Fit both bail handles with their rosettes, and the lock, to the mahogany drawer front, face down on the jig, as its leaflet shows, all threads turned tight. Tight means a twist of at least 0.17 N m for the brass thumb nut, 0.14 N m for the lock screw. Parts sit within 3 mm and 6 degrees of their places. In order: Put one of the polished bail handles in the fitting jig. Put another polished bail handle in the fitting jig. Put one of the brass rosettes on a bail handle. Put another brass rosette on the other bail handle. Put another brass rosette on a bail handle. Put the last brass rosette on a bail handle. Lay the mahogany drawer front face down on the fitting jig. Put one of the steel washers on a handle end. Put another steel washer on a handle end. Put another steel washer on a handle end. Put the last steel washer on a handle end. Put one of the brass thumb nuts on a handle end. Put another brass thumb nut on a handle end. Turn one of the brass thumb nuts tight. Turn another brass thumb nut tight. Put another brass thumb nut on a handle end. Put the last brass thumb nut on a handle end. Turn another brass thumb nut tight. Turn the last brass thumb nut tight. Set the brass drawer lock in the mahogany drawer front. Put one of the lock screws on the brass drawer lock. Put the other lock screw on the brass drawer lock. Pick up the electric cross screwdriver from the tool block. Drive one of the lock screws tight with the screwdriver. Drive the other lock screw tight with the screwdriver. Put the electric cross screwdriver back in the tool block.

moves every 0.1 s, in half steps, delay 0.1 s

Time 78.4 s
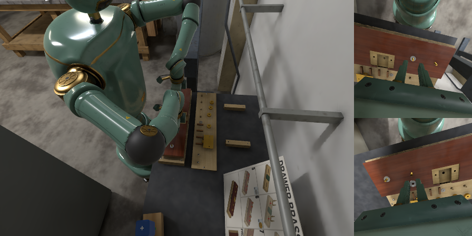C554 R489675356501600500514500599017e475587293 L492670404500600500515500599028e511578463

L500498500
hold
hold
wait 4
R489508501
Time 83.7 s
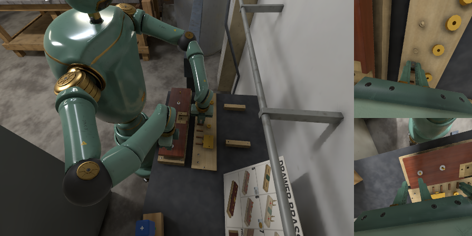C554 R483666331501600501514499599028e448585273 L523696380500600500599500486013e506613444

L500444500
L498454501
L498474501
hold
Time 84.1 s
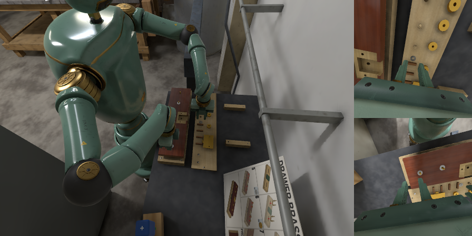C554 R483666331501600501514499599028e448585273 L523685380500600499599500486028e508606447

L500498500
hold
hold
hold
L500528500e496512491
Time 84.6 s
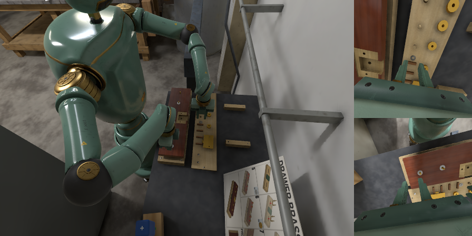C554 R483666331501600501514499599028e448585273 L523685380500600499599500486028e509606447

L498556501
L498556501
L500540500
L498520501
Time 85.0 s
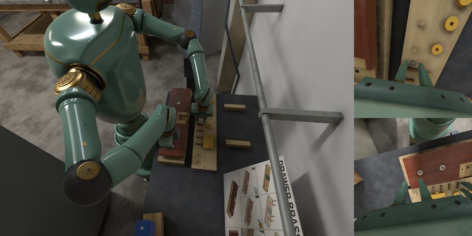C554 R483666331501600501514499599028e448585273 L523695380499600500599501486028e507611445

hold
hold
hold
hold
L501500502502500499485
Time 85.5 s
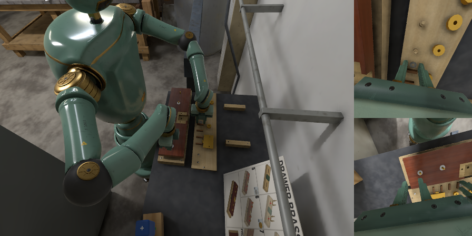C554 R483666331501600501514499599028e448585273 L523697380500600499599500486028e506612445

hold
L500500500500500500500
hold
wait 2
L498476501
